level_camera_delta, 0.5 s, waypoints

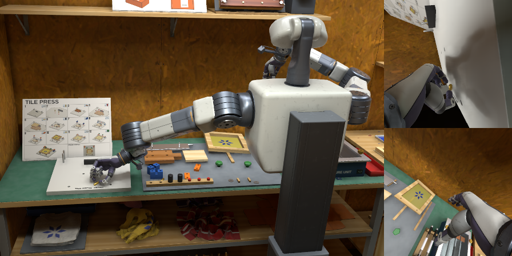R 376 463 1830, 0 100 0, -17 0 99, 96, tips 15 -12 123, 21 106 124, 4 106 125, -13 107 122, -28 104 102. L -375 839 1511, -42 56 -72, 87 0 -50, 10, tips 17 -29 106, 18 -65 108, 7 -43 74, -10 -40 66, -21 -39 60. Base. Camera 869, 1 36 93, 100 -4 0

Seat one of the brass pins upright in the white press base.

R500500500 L500507500501501500493t500495500i500505500m500500500r500500500l500500500 B500500500
